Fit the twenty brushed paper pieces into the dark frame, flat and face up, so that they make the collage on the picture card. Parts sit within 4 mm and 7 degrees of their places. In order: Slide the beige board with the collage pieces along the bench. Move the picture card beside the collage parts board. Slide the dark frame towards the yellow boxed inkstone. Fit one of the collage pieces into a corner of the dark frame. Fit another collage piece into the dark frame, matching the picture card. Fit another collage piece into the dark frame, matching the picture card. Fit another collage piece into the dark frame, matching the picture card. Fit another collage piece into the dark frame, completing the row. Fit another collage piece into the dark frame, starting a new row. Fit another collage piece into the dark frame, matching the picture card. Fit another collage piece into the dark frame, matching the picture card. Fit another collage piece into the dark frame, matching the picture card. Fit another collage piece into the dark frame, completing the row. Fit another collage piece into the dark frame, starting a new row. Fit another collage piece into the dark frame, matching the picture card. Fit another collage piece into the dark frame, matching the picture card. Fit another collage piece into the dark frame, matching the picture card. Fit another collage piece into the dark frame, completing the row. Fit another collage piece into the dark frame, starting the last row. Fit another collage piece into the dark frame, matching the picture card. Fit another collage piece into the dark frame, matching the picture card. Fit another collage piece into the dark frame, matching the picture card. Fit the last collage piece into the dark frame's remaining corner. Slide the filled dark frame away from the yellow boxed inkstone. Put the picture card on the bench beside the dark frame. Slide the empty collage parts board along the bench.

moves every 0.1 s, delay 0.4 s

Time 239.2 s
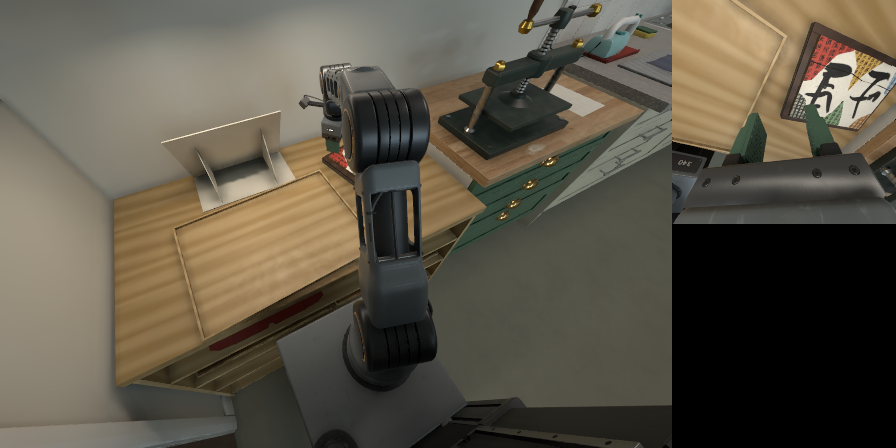C554 R493618412498598519526482595050e513550321 E473554

R451483498506485503500
R450485498506484503500
R448487497507483504500
R447489497508483505500
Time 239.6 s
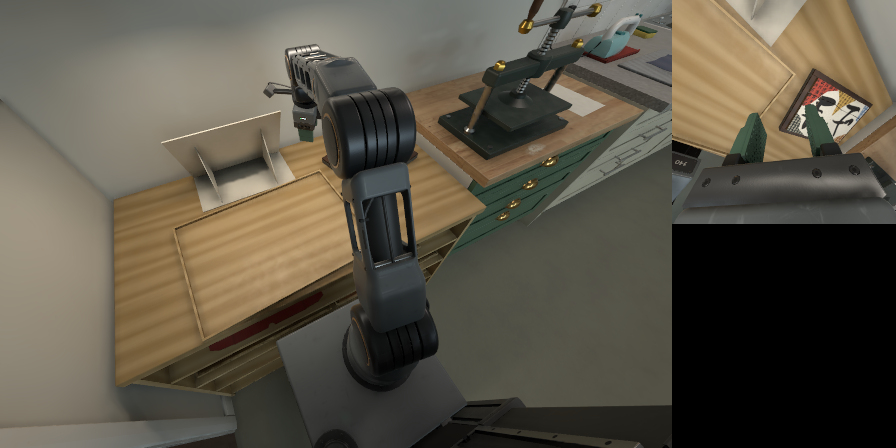C554 R475609410493597525509476597050e507549319 E473554

R448493497508482506500
R448496497507482506500
R449498497507482507500
R452499497506483507500
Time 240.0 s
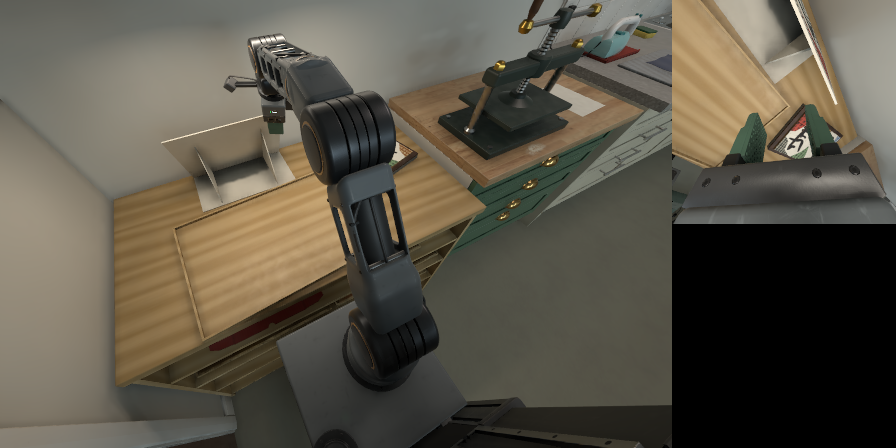C554 R453602409481593531487466593050e501551319 E473554

R463501497505487506500
R475501498503491505500
R487501499502495503500
hold
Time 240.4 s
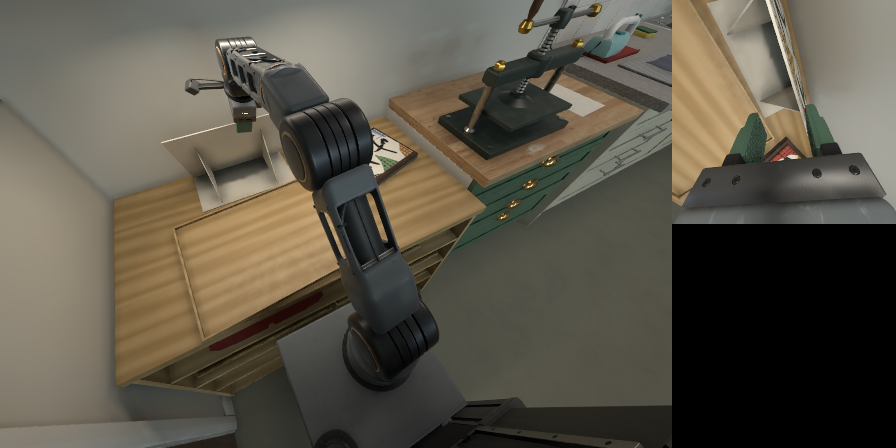C554 R431601408465587533467455583050e495555321 E473554

hold
hold
hold
hold
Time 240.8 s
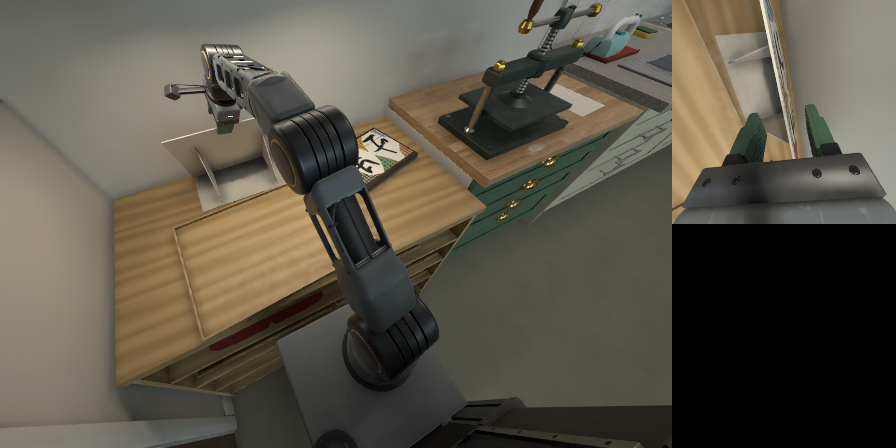C554 R421601407456584532460450577050e492557321 E473554

R499506504
R497512507
R496517509
R497517509
R498515508
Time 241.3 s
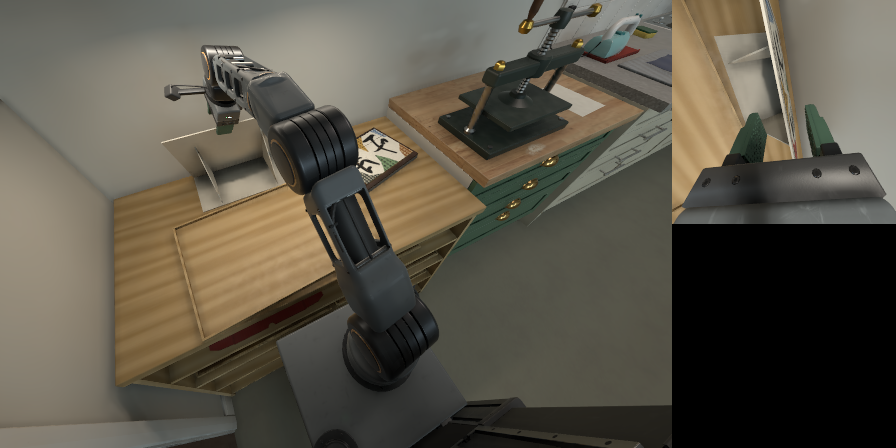C554 R421602407456584533460450577050e492557322 E473554

R498512507
R498506503
R499502501
R500500500
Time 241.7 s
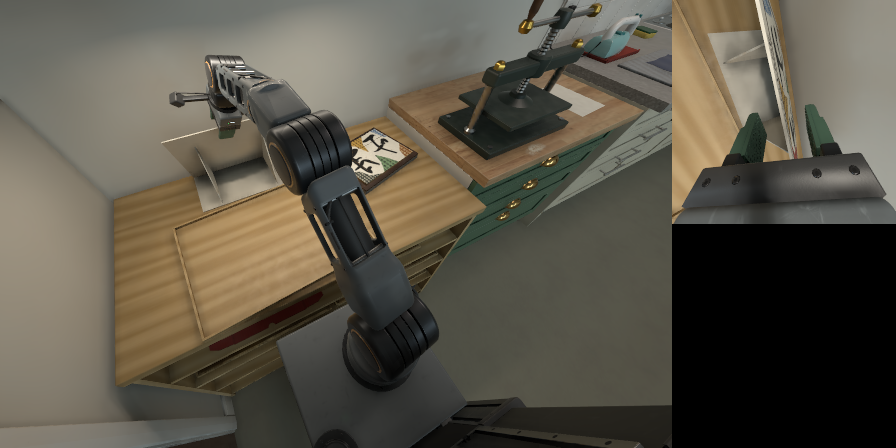C554 R420609411456584532460450577050e490561325 E473554

R500500500500500500460
R500500500500500500460
R500500500500500500460
hold
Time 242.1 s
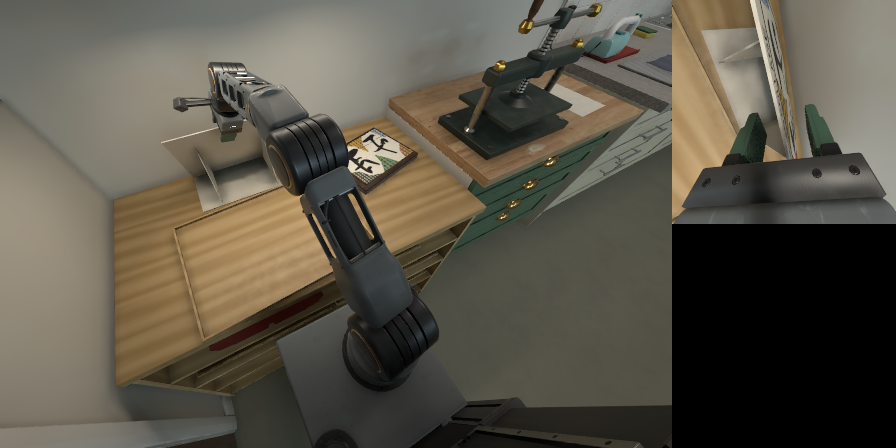C554 R419611412456584532460450577050e490562326 E473554

R500500500500500500460
R500499500500500500462
hold
hold
hold
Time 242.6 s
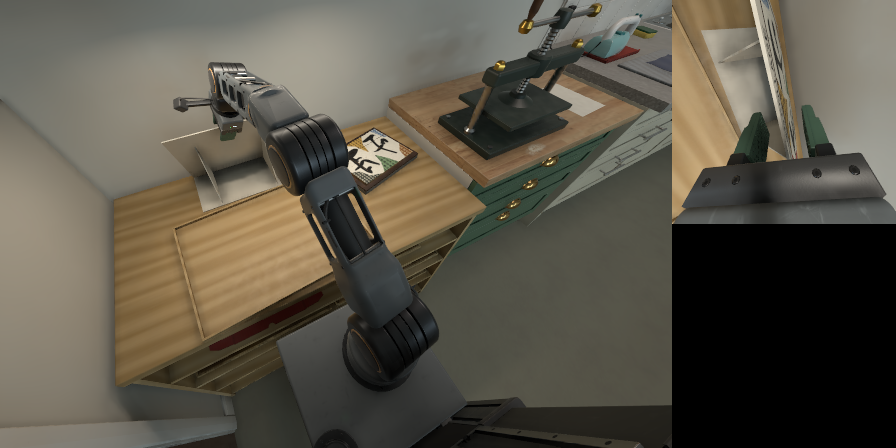C554 R419611412456584532460450577029e490563326 E473554

hold
hold
hold
R500486500
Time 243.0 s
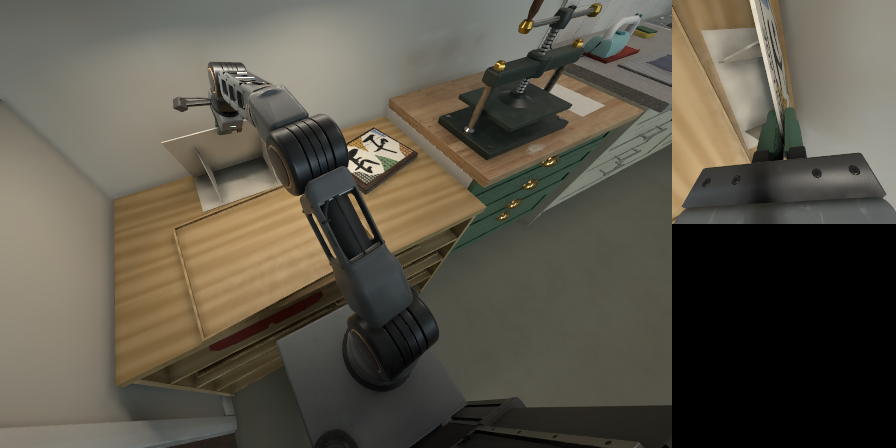C554 R419611412456584532460450577003e490563326 E473554

R503472499
R517468496
R532474492
R544484489
R550494488
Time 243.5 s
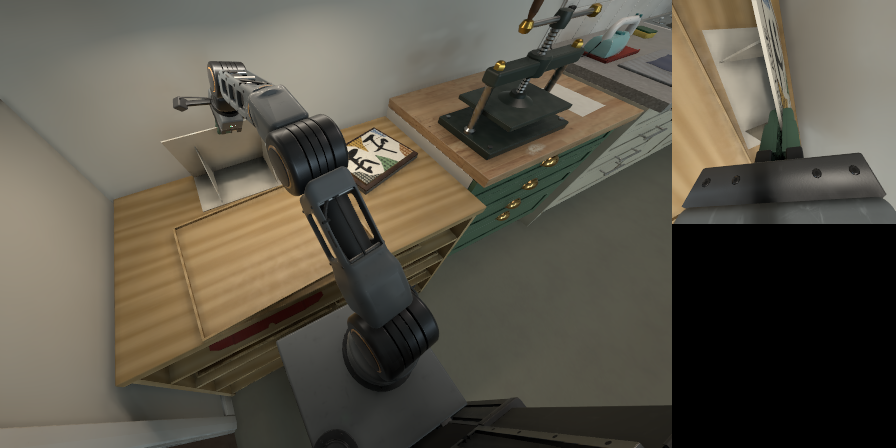C554 R419607412457584532460450577003e490562326 E473554

R553499488500504500500
R554499489500509500500
R553499490500518499500
R550500493500526499500
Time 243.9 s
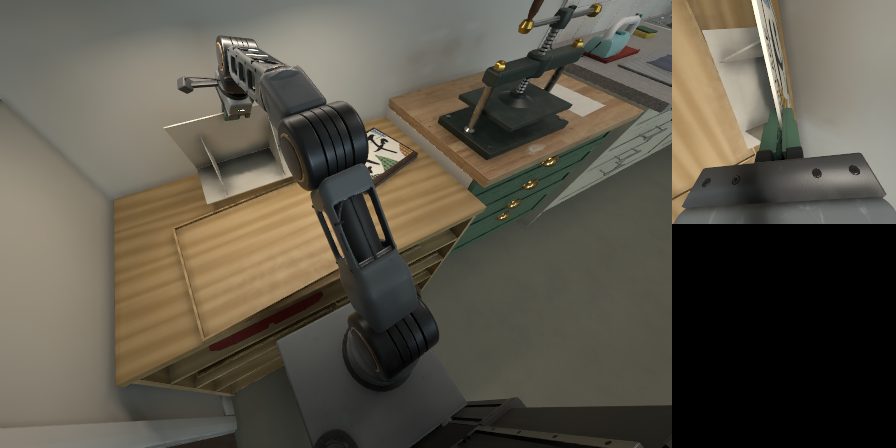C554 R437598408456584532461450577003e501550318 E473554

R546500494500530500500
R545500495500531501500
R546499495500532500500
R545499496500532500500
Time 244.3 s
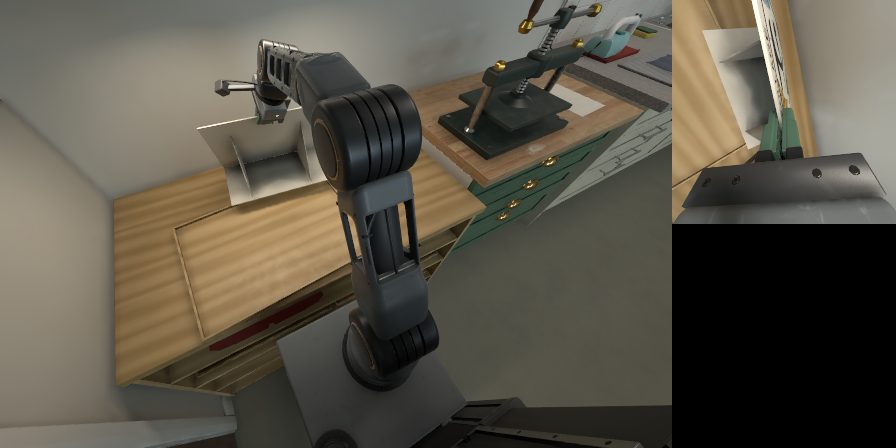C554 R457598404464584540476450583003e511542306 E473554

R544500496500532500500
R545500497500532500500
R545499497500532500500
R544499497500532500500
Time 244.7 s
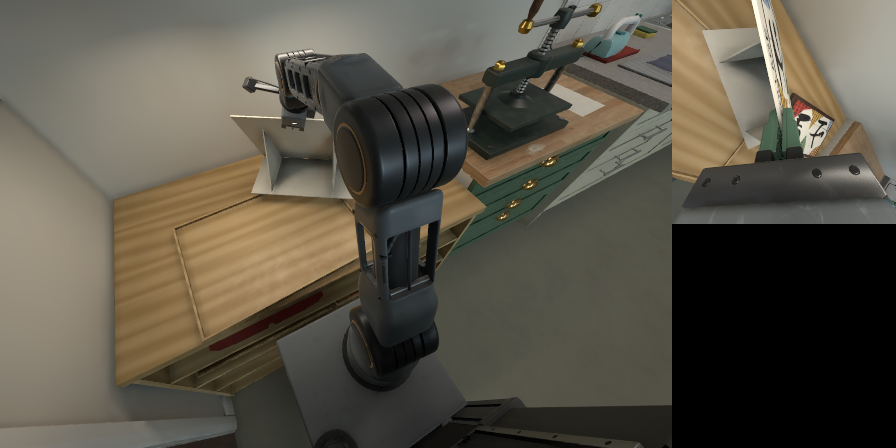C554 R479598401489584553521450584003e516538298 E473554

R544499498501533500500
R544499499501533500500
R544499499501532500500
R543499499500532499500
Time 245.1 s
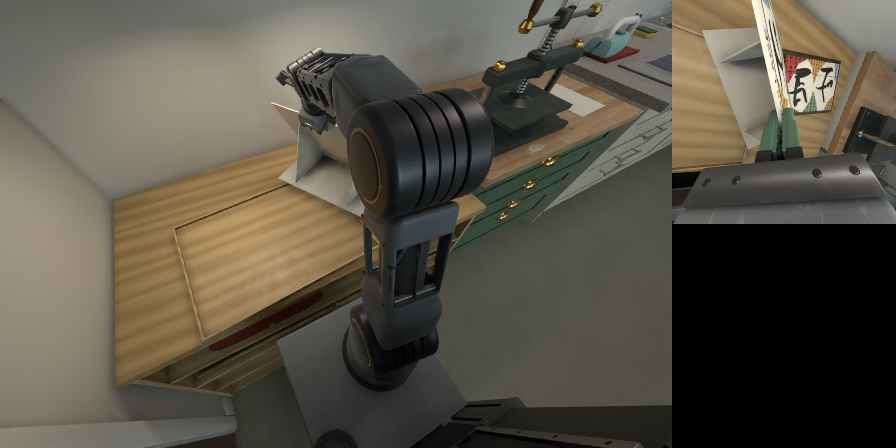C554 R496598400511584553553450569003e518537295 E473554

R542499500500532499500
R542499501501533499500
R542499501501533499500
R541499501500531500500
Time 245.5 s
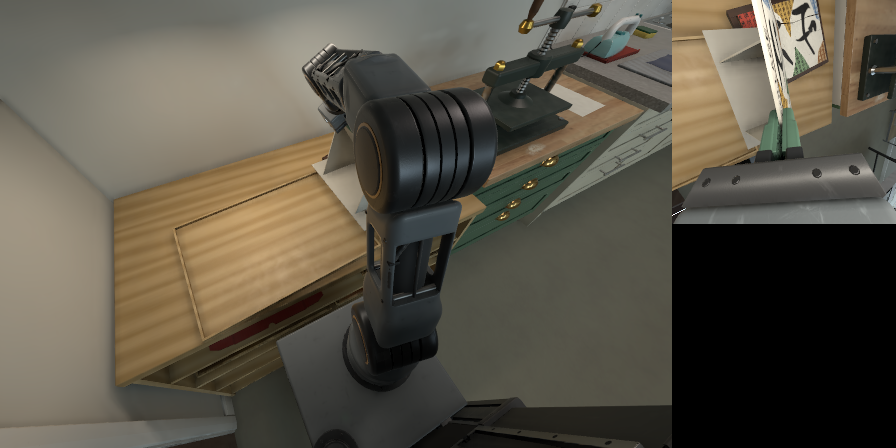C554 R515598399534584542579450536003e519538298 E473554

R540500501500531500500
R540500502501531499500
R538499502501531499500
R538499502500531499500
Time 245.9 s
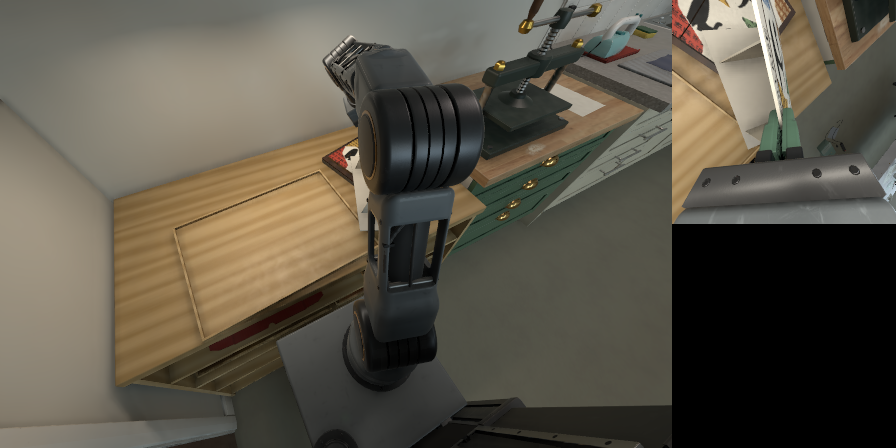C554 R535598399551584518586450490003e520541307 E473554

R538500503500531499500
R537501503500531499500
R533507503500528499500
R527515503500522499500
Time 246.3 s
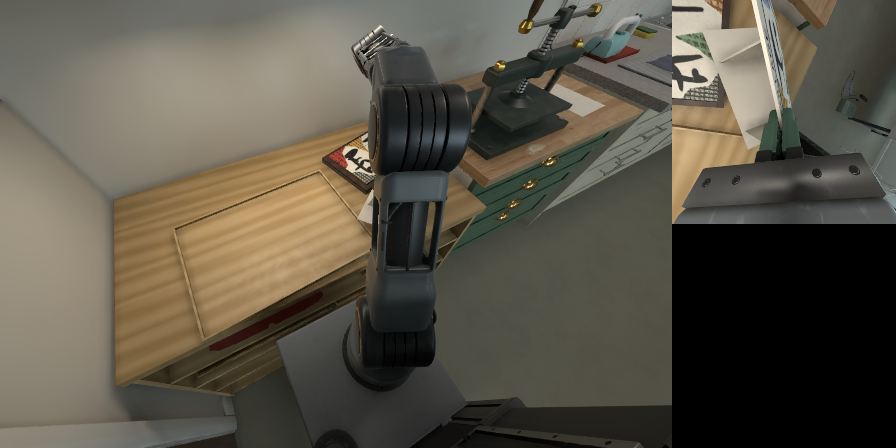C554 R550598400554584496575450456003e524547319 E473554

R516522502500513499500
R506524500
R500519499
R499513500
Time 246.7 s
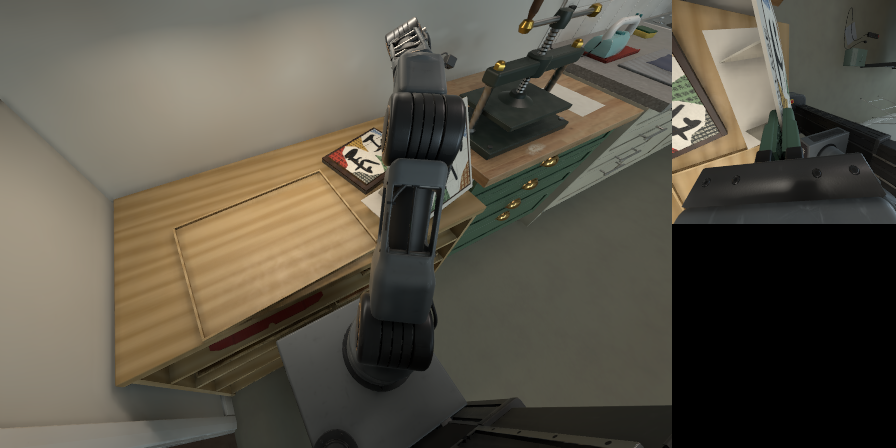C554 R566601401546584471546450426003e532557331 E473554

R499506500
hold
hold
hold
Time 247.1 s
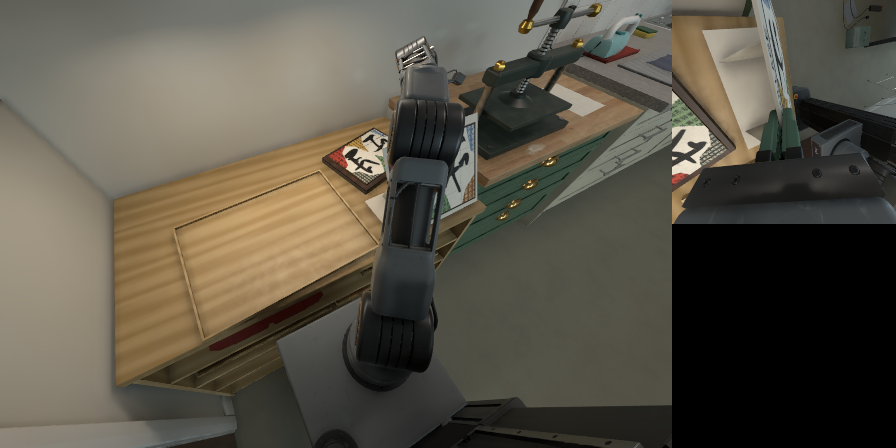C554 R568609401545584470542450425003e533559333 E473554

R500500500500500500522
hold
hold
hold
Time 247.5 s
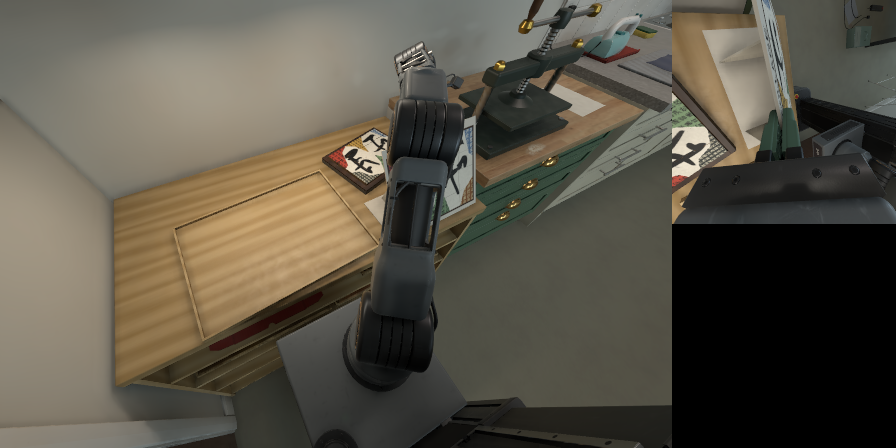C554 R568610401545584470543450425003e532559333 E473554

hold
hold
R500498501
R497489505
R494480510
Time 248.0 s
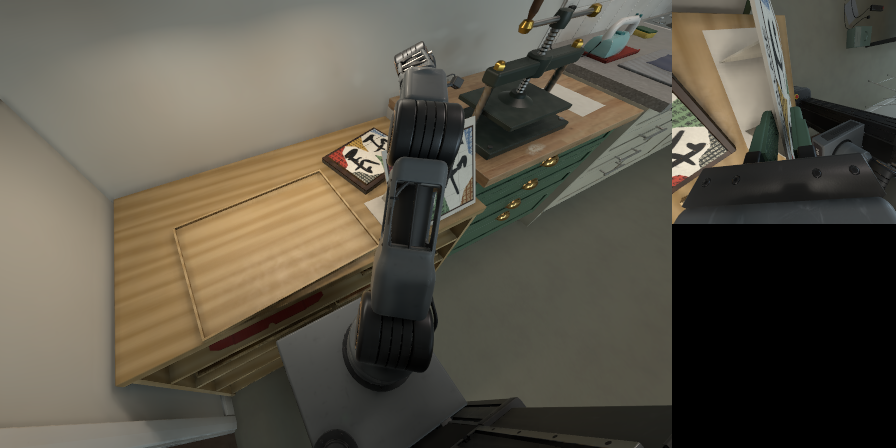C554 R568610401545584470543450425025e532559333 E473554

R493478512
R495482510
R497489505
hold
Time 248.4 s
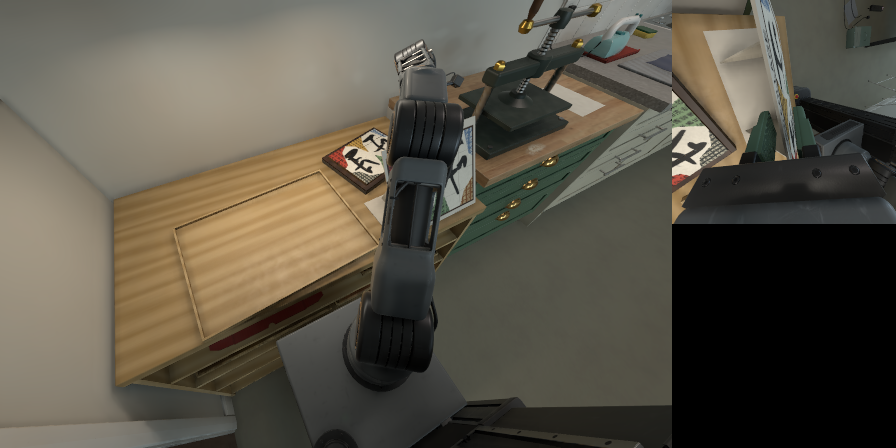C554 R567607403545584470543450425025e532560334 E473554

hold
hold
R488497493500500501505
R475494484501500503500
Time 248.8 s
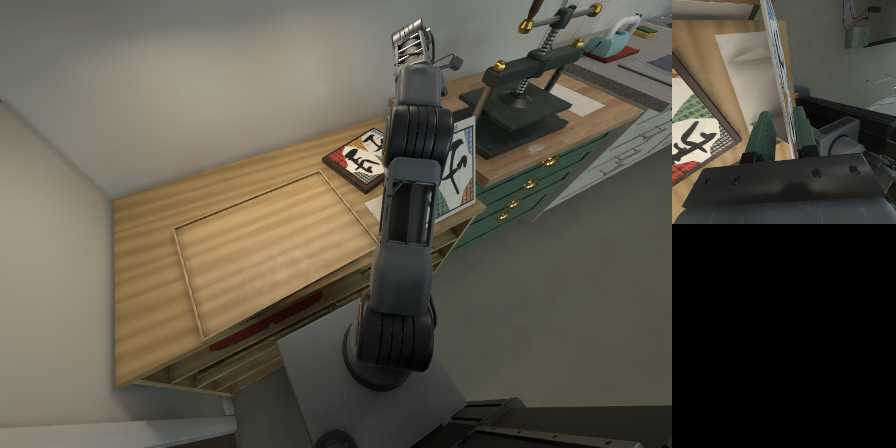C554 R565601406545584470543450425025e532563337 E473554

R462492476503500504500
R456493472503500505500
R453495469503500505500
R453497468503501505500
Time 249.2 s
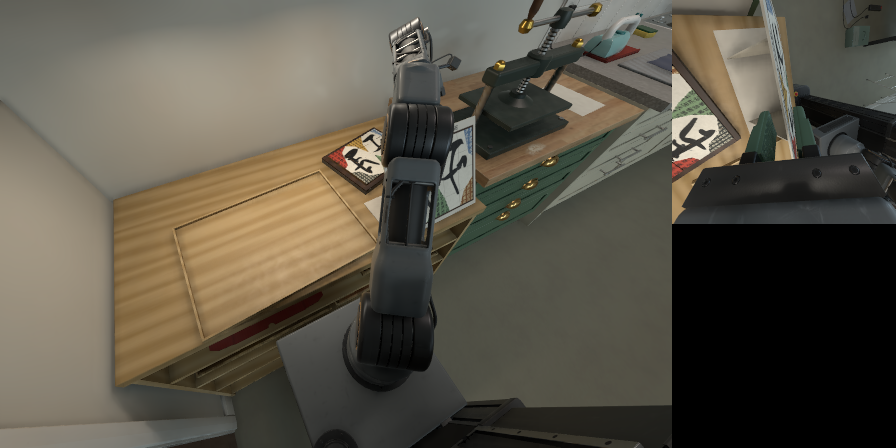C554 R560600403544585470544451424025e530559333 E473554

R454500466503501506500
R455504466503500506500
R456507465503500505500
R456510465503501505500
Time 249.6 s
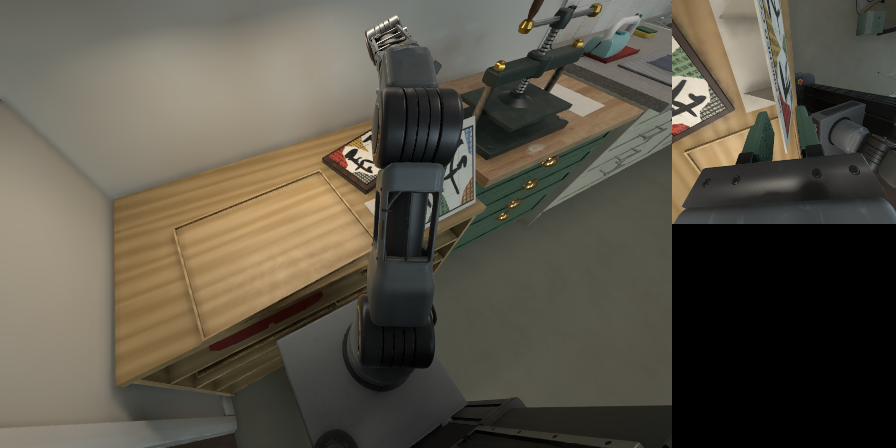C554 R538598388537589475547459422030e523546318 E473554

R457513464503501506500
R459516464503501506500
R460519463503500506500
R461522463503500505500
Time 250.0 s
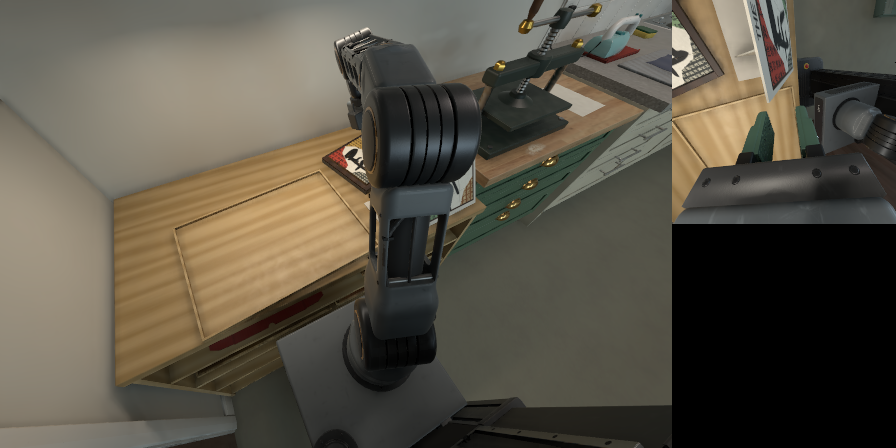C554 R521601375531593479549465420030e520539303 E473554

R464524464503501505500
R465526464503501505500
R466528464502501505500
R466529464502501505500
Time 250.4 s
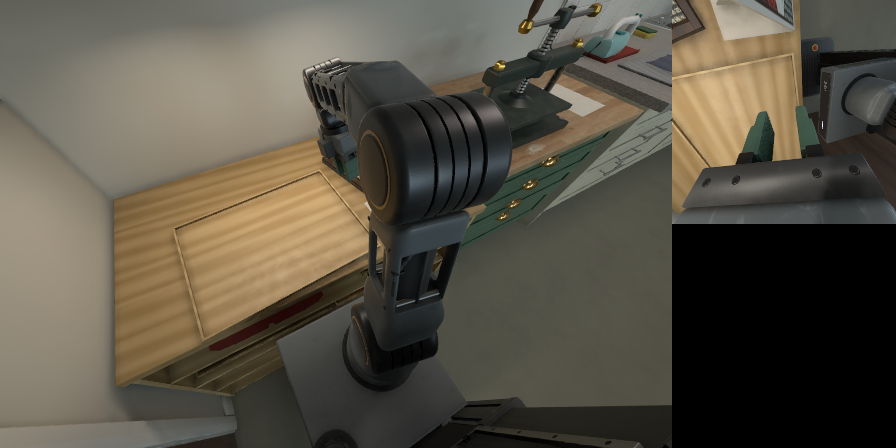C554 R504609359524596484551473418030e519536290 E473554

R467529465503501505500
R467529464503501505500
R466529464503501505500
R466529464503500505500
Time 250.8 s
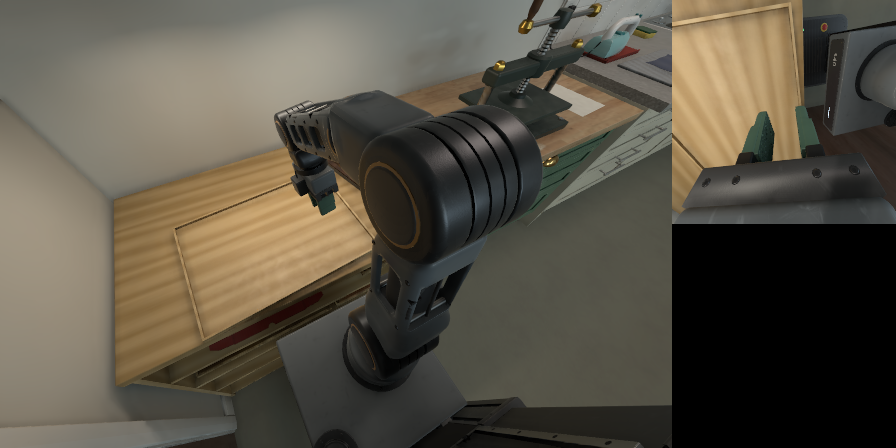C554 R490620343518598487552480417030e520535283 E473554

R466529464503500505500
R466528464503501505500
R467529464503501505500
R467529464502501505500
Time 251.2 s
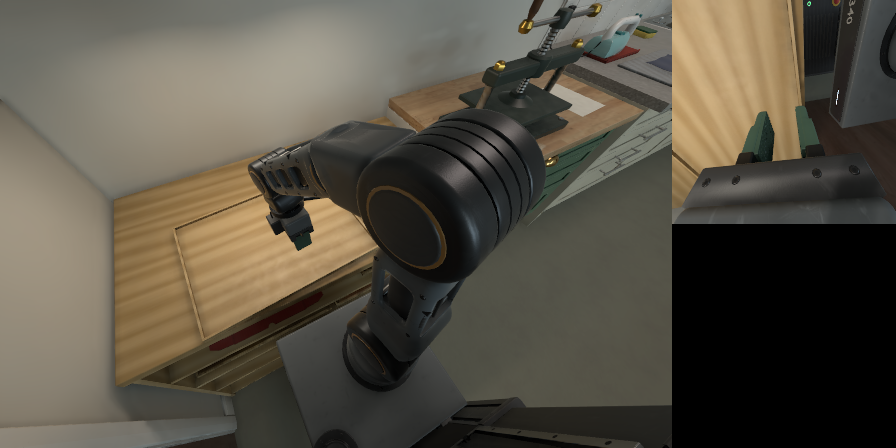C554 R474635325511599493552488416030e519535281 E473554

R467528466502501505500
R470528469502501505500
R478524477502501504500
R486519486
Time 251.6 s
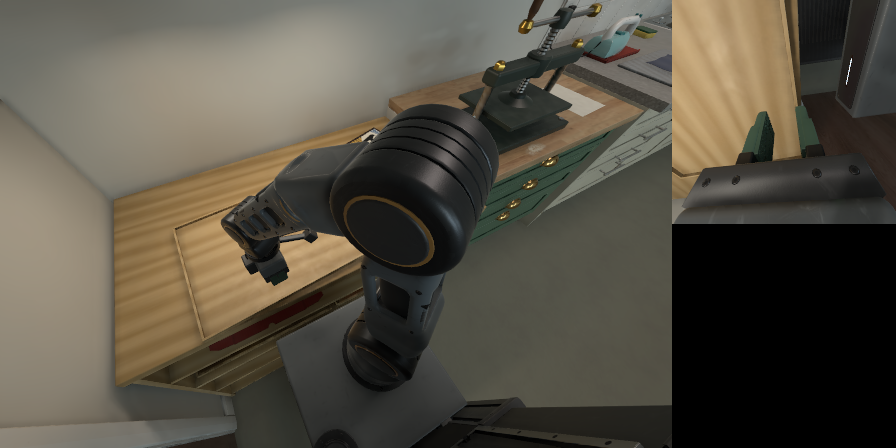C554 R460647310505600497552495414030e512536284 E473554

R493511493
R498504498500500501500
R500500500
hold
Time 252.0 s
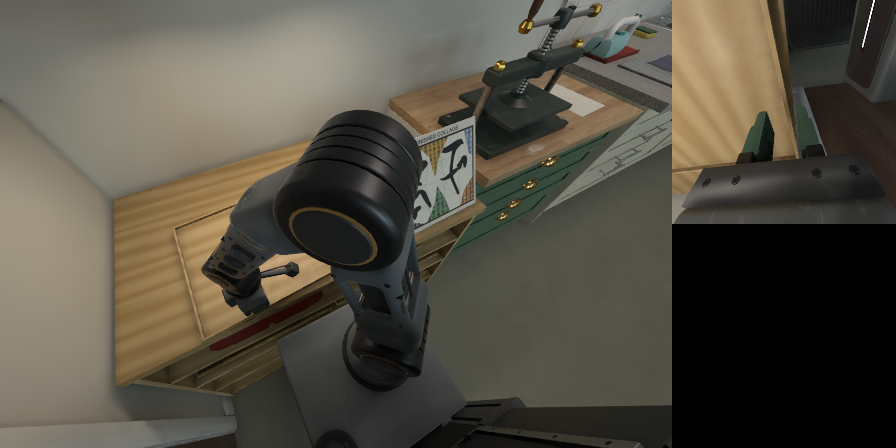C554 R452656301501600500551499414030e501538285 E473554

hold
hold
R501507500
R501515500500499500500
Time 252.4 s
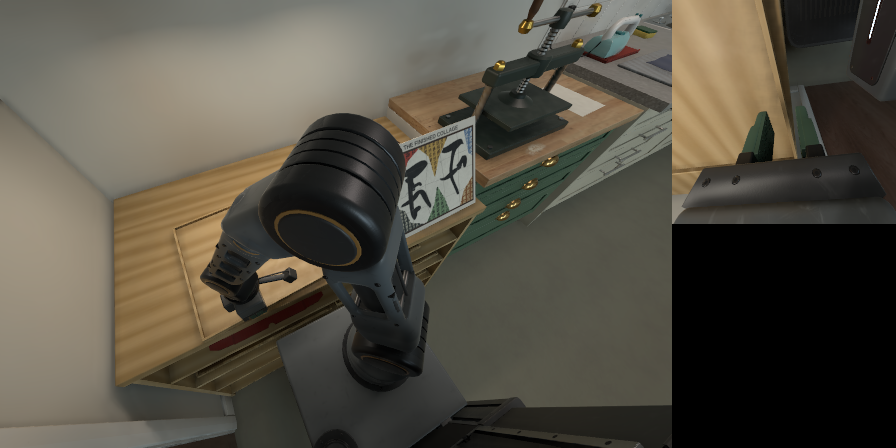C554 R452657301500600500551500414030e501539285 E473554

R501517500
R501514500
R501511500
R500509500
hold
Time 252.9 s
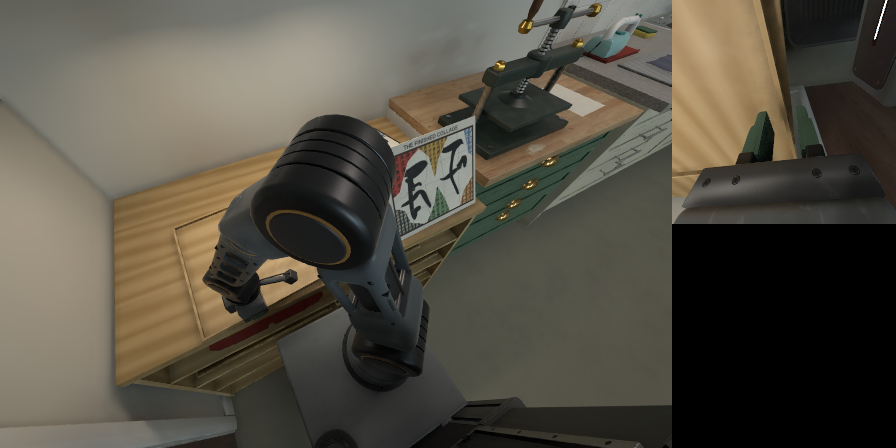C554 R452661301500600500552500414030e496540286 E473554

hold
hold
hold
R500500500500500500470
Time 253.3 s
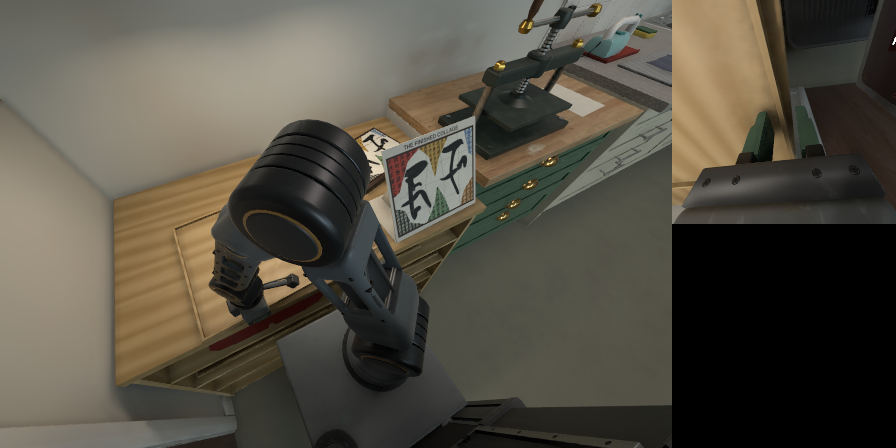C554 R452665300500600500552500414030e493542287 E473554

hold
hold
hold
hold
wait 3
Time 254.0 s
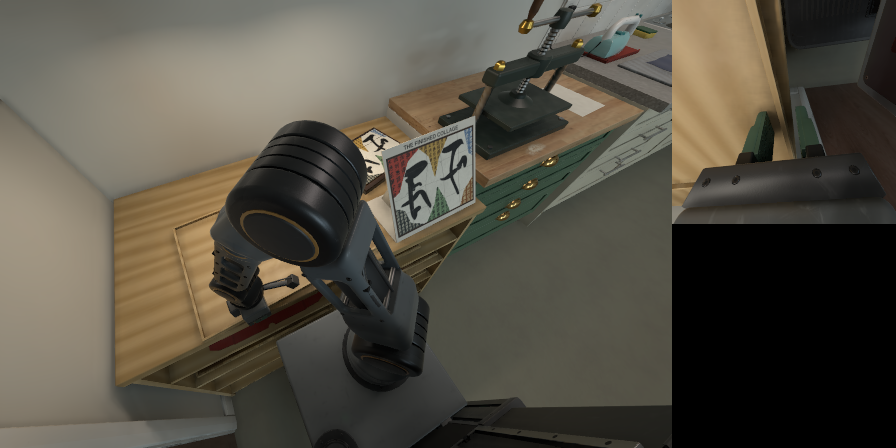C554 R452665300500600500552500414018e493542287 E473554

R499500501
R491500506500502500500
R482500511500504500500
R477500514500504500500
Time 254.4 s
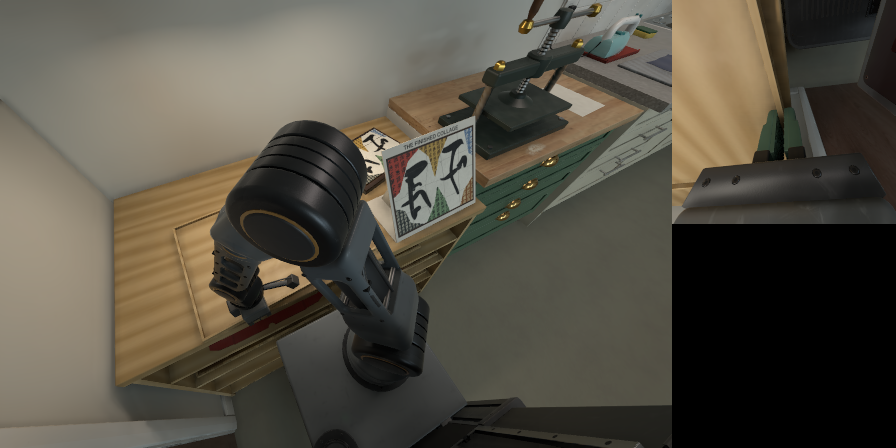C554 R452665300500600500552500414006e493542287 E473554

R476500514500504500500
R475500515500505501500
R475500515500505501500
R475500514500505501500
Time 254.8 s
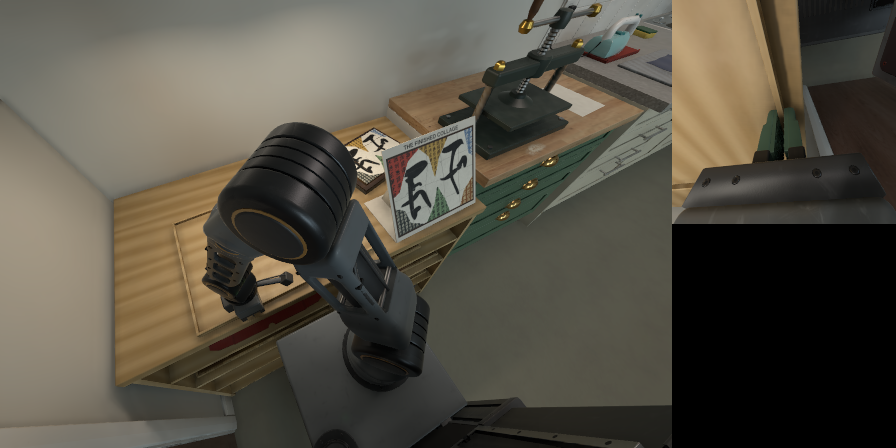C554 R446665304501600500547500412006e489544289 E473554

R475500514500504501500
R475500515500504501500
R475500515501504501500
R478500513500504501500
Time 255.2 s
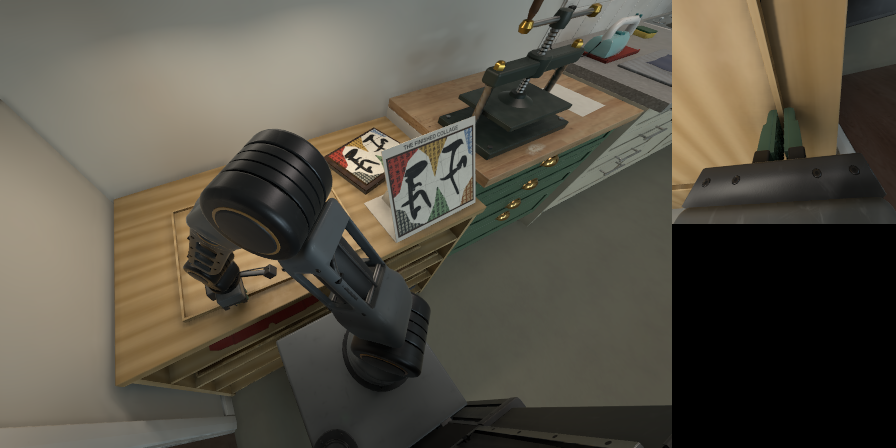C554 R436665310501600500540499409006e483548292 E473554

R482500510500503501500
R489500506
hold
hold
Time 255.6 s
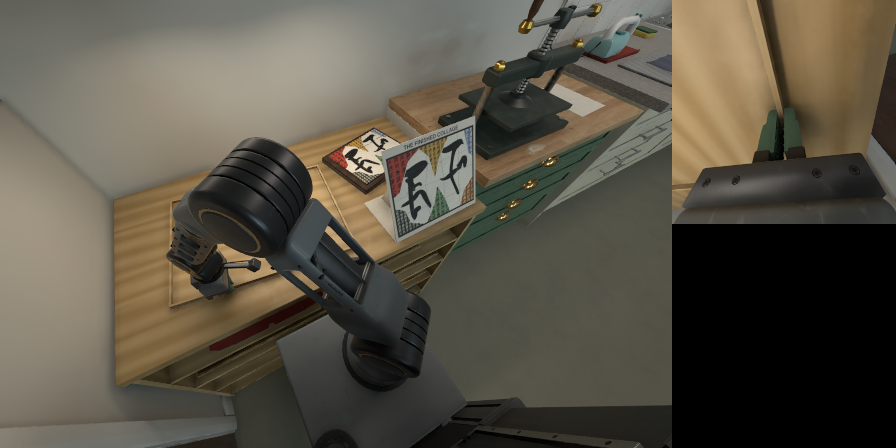C554 R424665317501600500533500406006e478552296 E473554

R500500500500499501515
R500500500500499501507
hold
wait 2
R500500500500500500500
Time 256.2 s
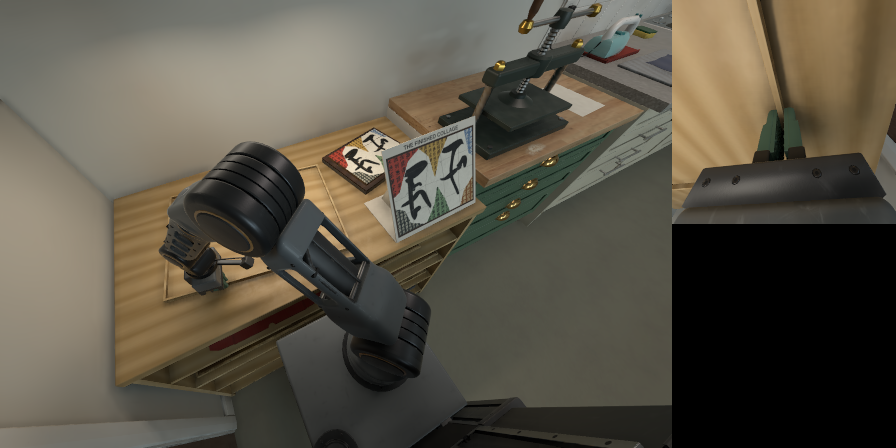C554 R423665318501600500532500405006e477553296 E473554

hold
hold
hold
R501486499500500500540
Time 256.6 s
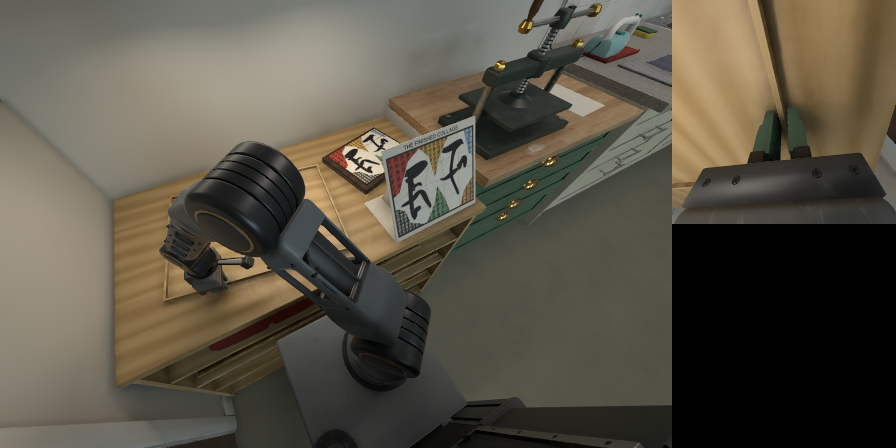C554 R423665318500600500532500405013e477553296 E473554

R502471498500500500540
R503459494500500500540
R505455490500500500540
R506453488500500500540
R507456489499500500540
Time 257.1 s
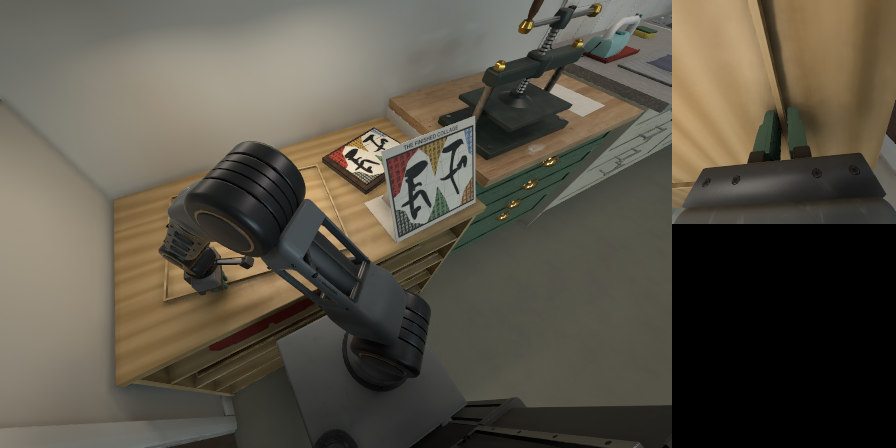C554 R423661317500600500532500405013e480550295 E473554

R505464491499500500540
R503474493500500500540
R501487497
hold
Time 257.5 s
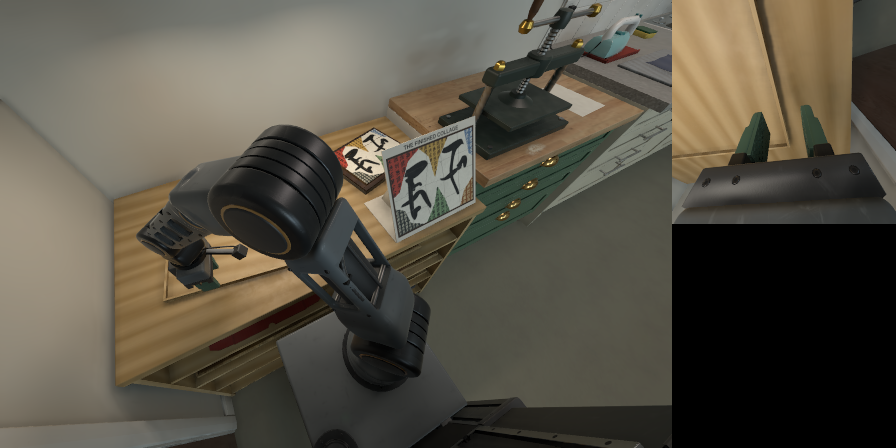C554 R425642313500600500532500405049e492543289 E473554

R500500500
hold
hold
hold
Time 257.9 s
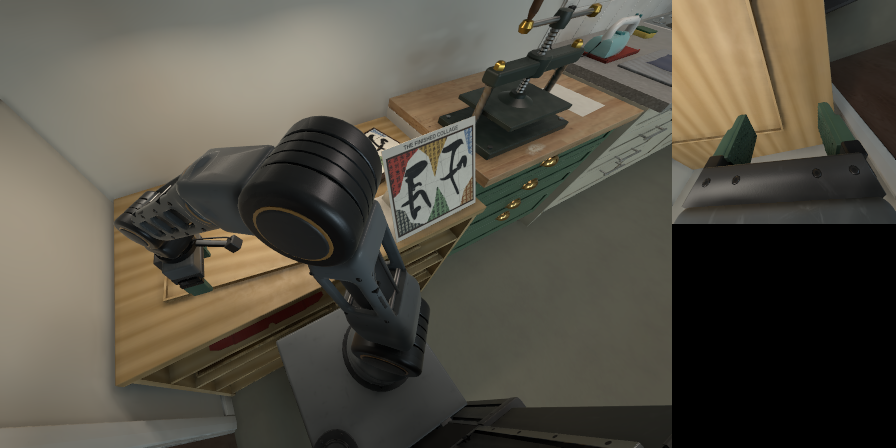C554 R426633311499600500532500405085e496541287 E473554

hold
hold
hold
hold
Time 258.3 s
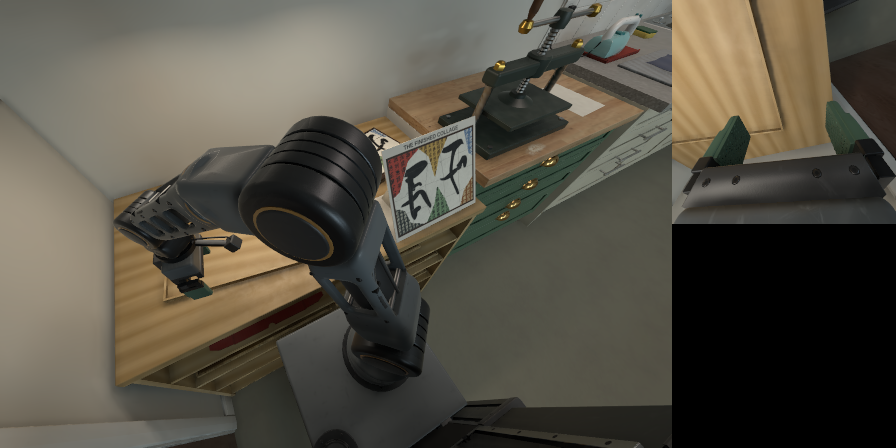C554 R426633311500600500532500405094e496541287 E473554

hold
hold
hold
hold
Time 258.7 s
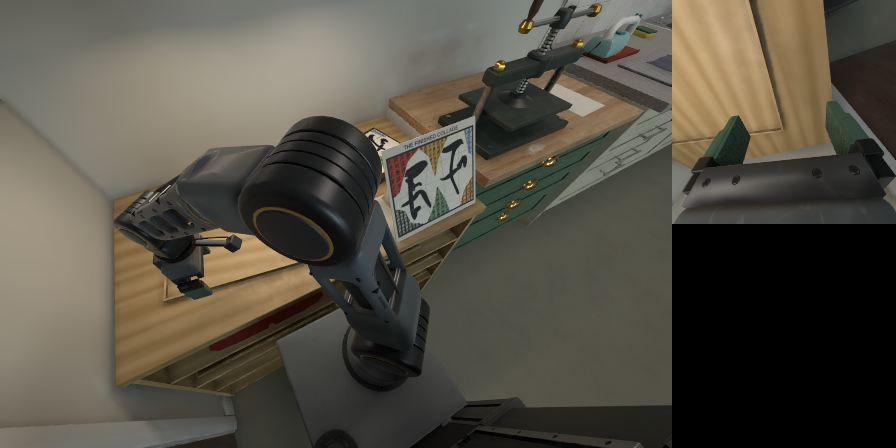C554 R426633311500600500532500405094e496541287 E473554

hold
hold
hold
hold
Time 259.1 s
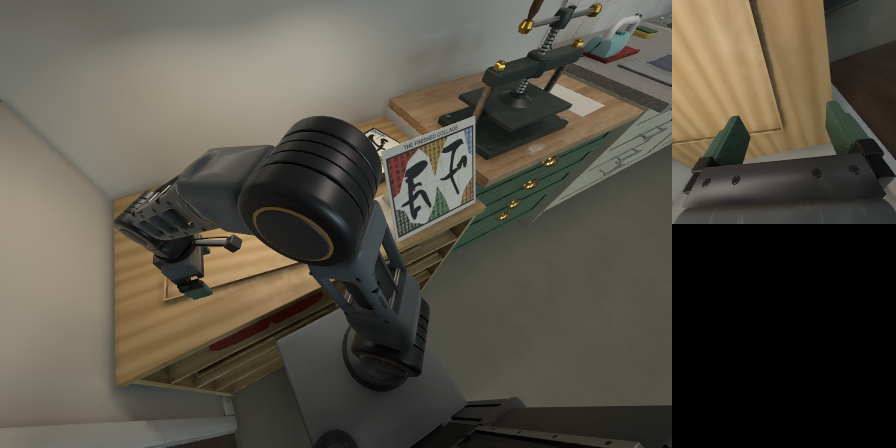C554 R426633311500600500532500405094e496541287 E473554

done
